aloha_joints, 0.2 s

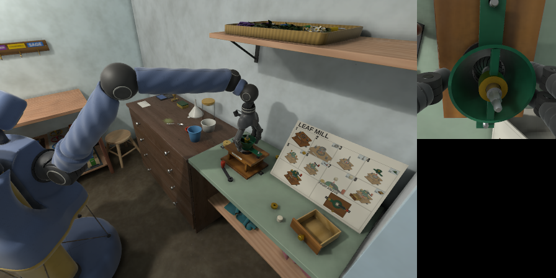R joints 1 141 -53 71 -52 61 114, 314 -1064 128, 6 -6 -100, 73 -68 8, 78, tips 0 -51 176, 15 50 178, -15 50 178. Torso joints 273. Base. Camera -509 -1015 699, 82 14 -56, 16 -99 -2
[0.016, 2.461, -0.921, 1.239, -0.906, 1.072, 1.985, 0.51, 0.000, -0.051, 0.176, 0.015, 0.050, 0.178, -0.015, 0.050, 0.178, 0.273, 0.000, 0.000, 0.000]

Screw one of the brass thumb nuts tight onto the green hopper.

[0.000, 2.444, -0.957, 1.183, -0.897, 1.106, 1.947, 0.52, 0.000, -0.051, 0.176, 0.015, 0.050, 0.178, -0.015, 0.051, 0.178, 0.273, 0.000, 0.000, 0.000]
